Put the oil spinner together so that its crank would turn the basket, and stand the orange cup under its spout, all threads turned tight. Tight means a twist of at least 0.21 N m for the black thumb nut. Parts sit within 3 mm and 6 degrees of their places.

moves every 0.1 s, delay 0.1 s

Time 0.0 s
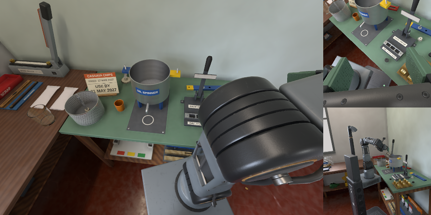C552 R583562313440554560572504569094e529535268 E486552

hold
R500497500
R500490500e500491500
R500482500e500482500
R500478500e500477500
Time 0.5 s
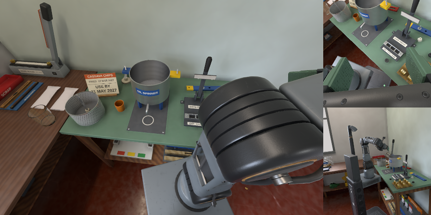C552 R583561313440554560572504569094e529536268 E486552

R500480500e500478500
R500485500e500482500
R500493500e500490500
R500498500
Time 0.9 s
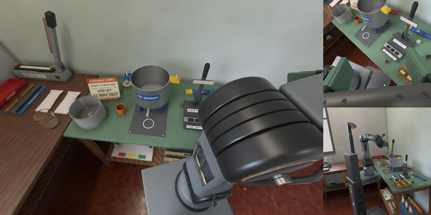C552 R583562313440554560572503569094e529535268 E486552

hold
hold
hold
R494502503499498500460
R486505507498497500460
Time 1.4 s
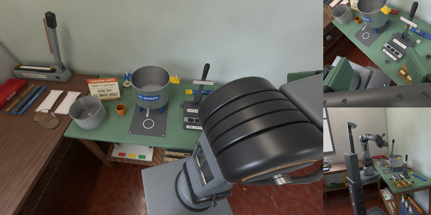C552 R582562313440554560572504569094e529535268 E486552

R474508511497494500460
R464511515495492500500
R457514518494490500460
R453516519495489499466
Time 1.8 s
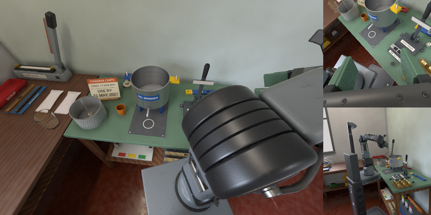C552 R570566318435557550565508575073e525536265 E486552

R451516519495488499500
R451516518495488500500
R451516518496489500500
R451516518496489499500
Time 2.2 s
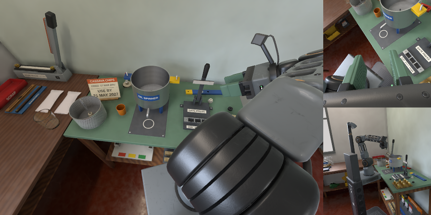C552 R547574327427561532549514586043e521537255 E486552

R451516517496489499500
R451517517496490500500
R451517517497491500500
R451516516497491500500
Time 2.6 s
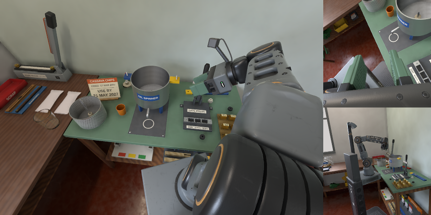C552 R529580334425563518537518591043e526537251 E486552

R450516516497491499500
R450517516498492499500
R450517515498493499500
R451516515498494499500
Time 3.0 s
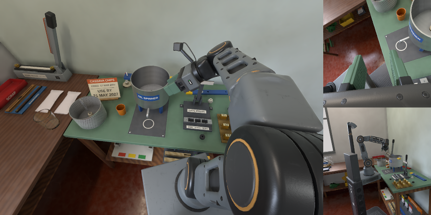C552 R508588341424565506526521594043e534536255 E486552

R450516515499495499500
R450517515499495499500
R450517515500496498500
R450517515500497498500
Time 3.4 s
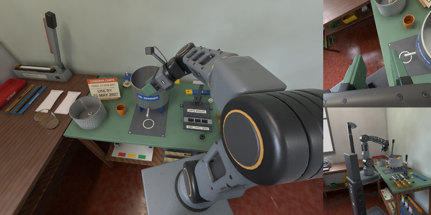C552 R487595347426567498518523596043e537535267 E486552

R450517514500497499500
R450517514501497499500
R449517514
R449517514502499499500
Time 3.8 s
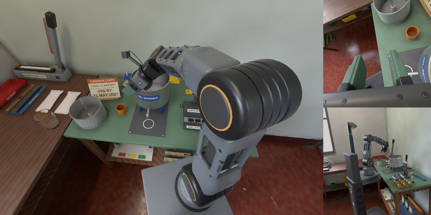C552 R466602353428569495514522596043e532536281 E486552

R450518513503499499500
R450518514503500499500
R449518514503501500500
R449518513504501501500
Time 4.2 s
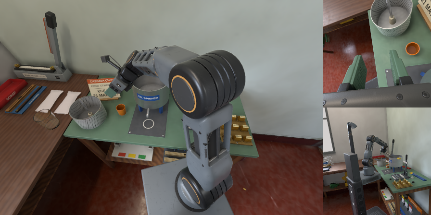C552 R444610358429571496514519597043e522540293 E486552

R449518513504501501500
R449518513504501501500
R449518513505502502500
R449519513506503502500
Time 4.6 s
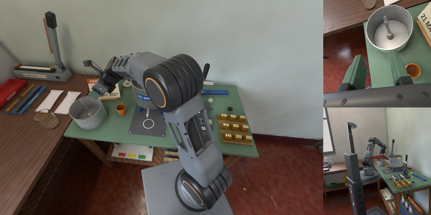C552 R423617364429570501514513598043e509547302 E486552

R449518513506503503500
R450518513506503504500
R453517512506503504500
R458515510506503504500
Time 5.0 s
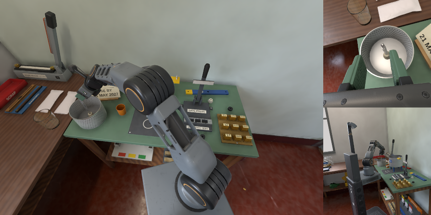C552 R402625369426567509517506598043e496558308 E486552

R468511507505502503500
R480508505504502503500
R490503504502501502500
R497501502
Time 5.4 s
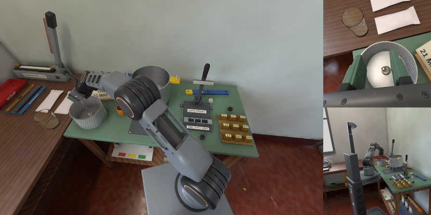C552 R390630371424563515520500598043e488568311 E486552

hold
hold
R500505502
R500512503
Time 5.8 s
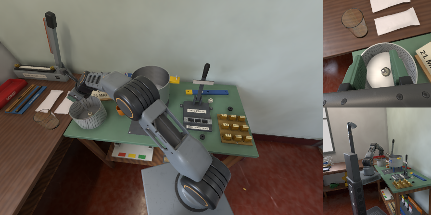C552 R389630372424563515520500598043e487569312 E486552

R500523504
R500530504
R501534503
R501532501
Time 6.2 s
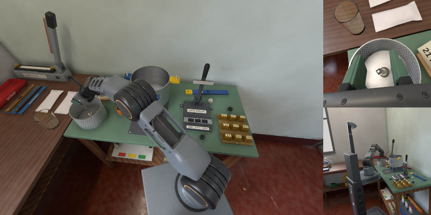C552 R389640373424563515520500598043e485573313 E486552

R501525500
R500516500
R500507500
hold
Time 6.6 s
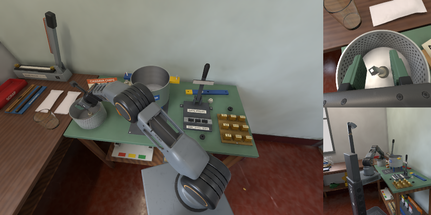C552 R389649373424563515520500598043e483579315 E486552

hold
R500500500500500500460
R500500500500500500460
R500500500500500500460
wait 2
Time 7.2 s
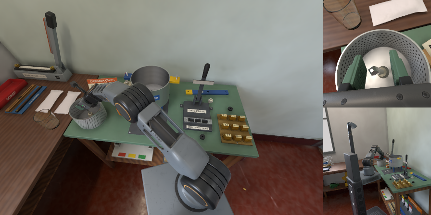C552 R389650373424563515520500598042e483579315 E486552

R500500500500500500463
hold
hold
hold
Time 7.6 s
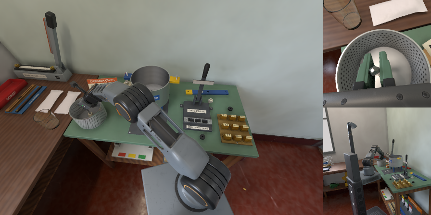C552 R389650373424563515520500598012e483579315 E486552

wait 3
R500492500
R501484500
R506471501500501500500
R512463502
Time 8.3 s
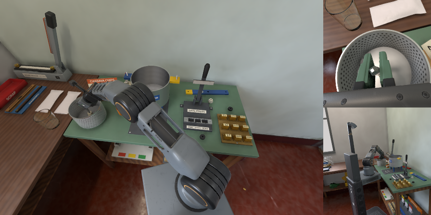C552 R389646373424563515520500598012e484577315 E486552

R520456502500501500500
R526455502501502500500
R530455502501502501500
R532457502500502501500
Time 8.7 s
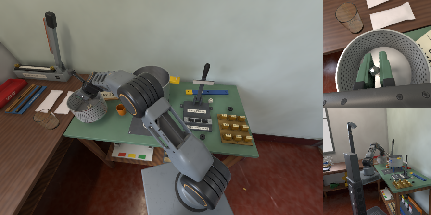C552 R399627374424563518523499597012e494561310 E486552

R533458501500502500500
R534458501500502500500
R535459501500502500500
R536460502500503500500
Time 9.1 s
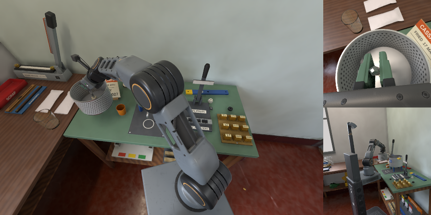C552 R411612374425563520525500597012e503552305 E486552

R536460501500503500500
R537460501500503500500
R538461503500504500500
R540463505500505500500
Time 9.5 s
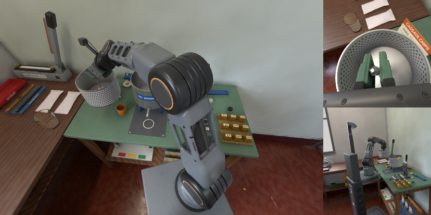C552 R427595375426563523529500596012e514544298 E486552

R541467508500505501500
R543471511500506500500
R545476516500507500500
R546481521500508500500
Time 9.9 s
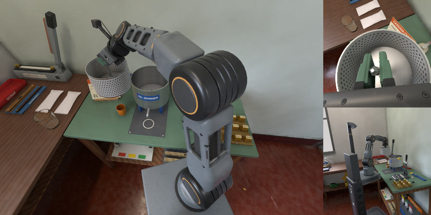C552 R444581378427563529537500593012e523539291 E486552

R547489525500509500500
R547495527500509500500
R547502528500509500500
R546506529501510500500
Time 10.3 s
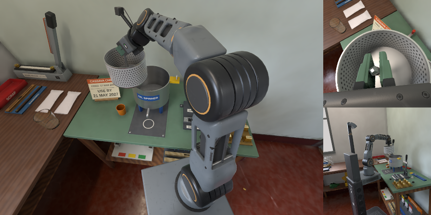C552 R464576387432563537548500588012e528538290 E486552

R541514527501509500500
R534522524502508500500
R524531518501507500500
R515539512500507500500
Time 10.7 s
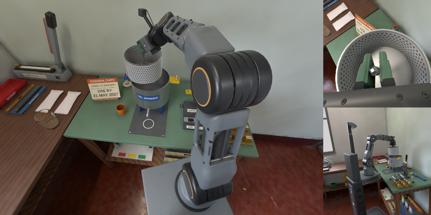C552 R481581398437562547559499581012e531538293 E486552

R507543507500506500500
R504544504500505500500
R502543502499504500500
R501540501498504499500
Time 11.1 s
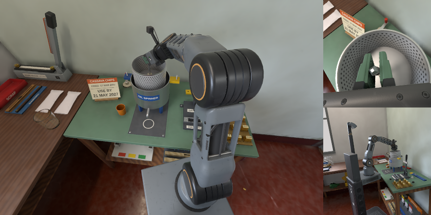C552 R486599402441561553566499575012e531540298 E486552

R500531500498503499500
R500520500499502499500
R500509500
R500503499500501500500
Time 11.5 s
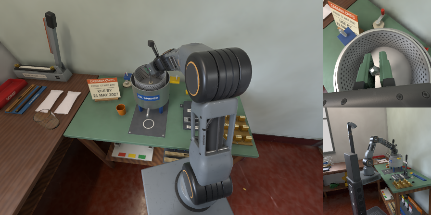C552 R486612403444563554569499572012e529542302 E486552

hold
hold
hold
hold
R500504500
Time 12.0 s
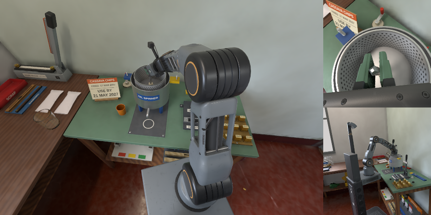C552 R486613402444563554570499572012e529542302 E486552

R499509499500500501500
R499513499
R500513499
R500514499
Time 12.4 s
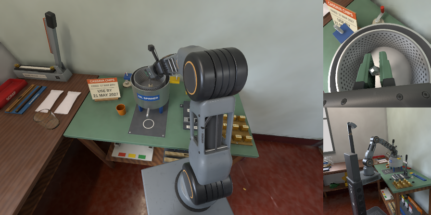C552 R485617402444562555570500572012e529543304 E486552

R500515499
R499519500500500501500
R499520500
R500517500
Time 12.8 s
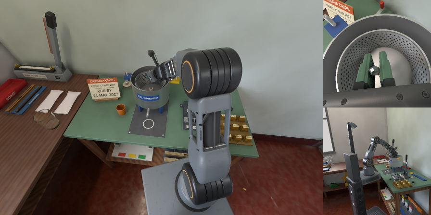C552 R486624402444562555570500572012e528544306 E486552

R500513499
R499514500
hold
hold
R498509500
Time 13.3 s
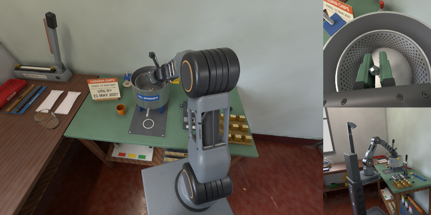C552 R485625403443561555570500572012e528545309 E486552

R499504500
R499497500
R499490499
R499482499
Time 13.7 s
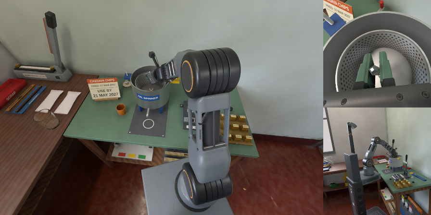C552 R486625402444562555570500572012e528545307 E486552

R500479499
R500483500
R500487500
R500493500
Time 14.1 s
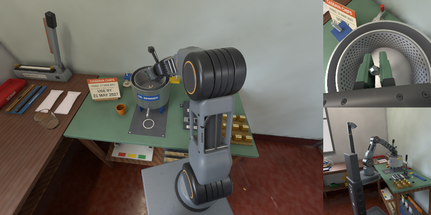C552 R485618402444562555570500572012e529543304 E486552

hold
hold
R500504500500500501500
R500509499
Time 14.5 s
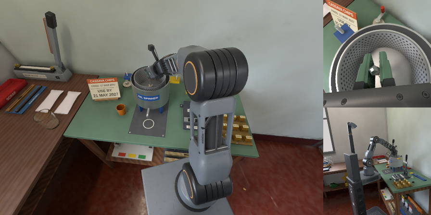C552 R485616402444562554570500572012e529543303 E486552

R499513499499500501500
R499514499
R498516499
R498517499
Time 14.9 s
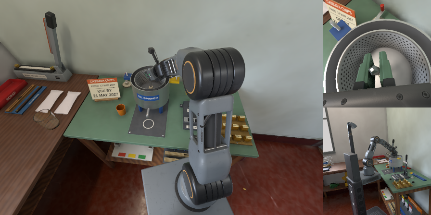C552 R485620402443562555570500572012e528544305 E486552

R499519499
R499522499
R499522498
R497525499
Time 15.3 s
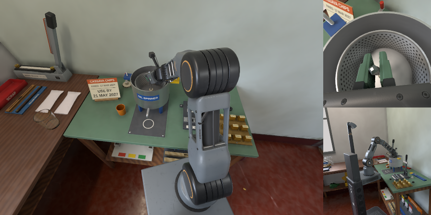C552 R485625403443560556570500572012e527545309 E486552

hold
hold
hold
R497516499
R497511499
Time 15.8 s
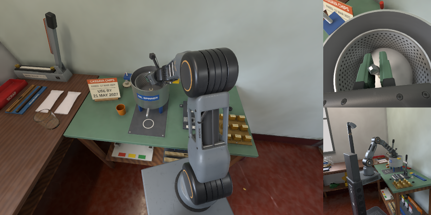C552 R485626403442559556570500572012e527546310 E486552

R497504499
R497496499
R497489498
R498482498
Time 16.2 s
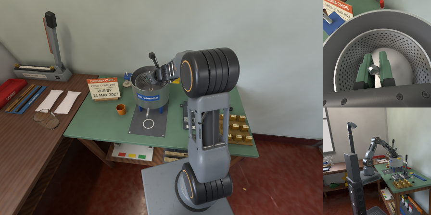C552 R485626402443561555570500572012e528545307 E486552

R498481498
R498486499
R499491498
R499495498
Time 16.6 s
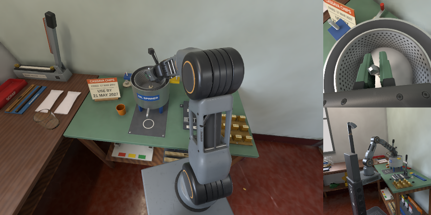C552 R485620402444562555570500572012e528544305 E486552

hold
hold
R498507499
R497513499
